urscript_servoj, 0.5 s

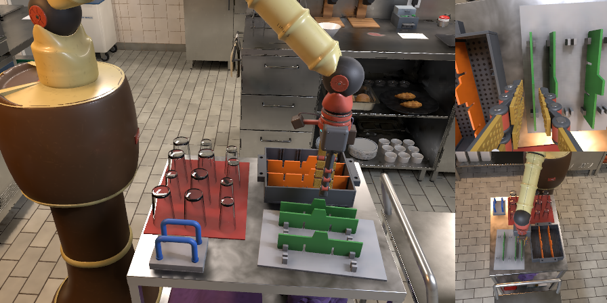R joints 25 50 21 58 0 51 -15, 710 -315 114, -1 0 -100, -17 -99 0, 22. Torso joints 415. Base. Camera 461 -1072 699, 2 84 -54, 100 -2 0
servoj([0.4348, 0.8695, 0.3721, 1.0089, -0.0030, 0.8897, -0.2599])
rq_move(212)
set_torso([0.415])
set_base([0.000, 0.000, 0.0000])

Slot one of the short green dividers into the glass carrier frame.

servoj([0.4400, 0.9268, 0.3873, 0.9842, 0.0022, 0.8339, -0.2772])
set_base([0.000, 0.000, 0.0001])
